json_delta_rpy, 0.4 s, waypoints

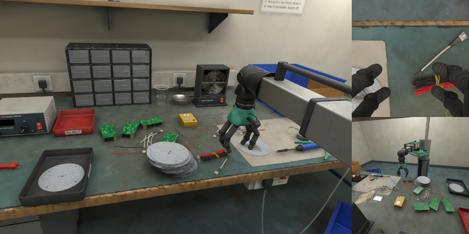R 627 547 67, 0 0 -100, -72 69 0, 66, tips 18 -45 147, 18 37 147, -18 37 147, -18 -37 147. Camera -85 409 496, 79 43 -43, 50 -86 5

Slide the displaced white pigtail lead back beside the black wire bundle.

{"arm": {"position": {"x": -66.6, "y": 15.6, "z": 0.0}, "rotation": {"roll": 0.4, "pitch": 0.0, "yaw": -27.3}, "grip": 0.27, "thumb": {"thumb_x": 0.0, "thumb_y": 17.6, "thumb_z": 0.0}, "index": {"index_x": 0.0, "index_y": -16.0, "index_z": 0.0}, "middle": {"middle_x": 0.0, "middle_y": -16.0, "middle_z": 0.0}, "ring": {"ring_x": 0.0, "ring_y": 16.0, "ring_z": 0.0}}}
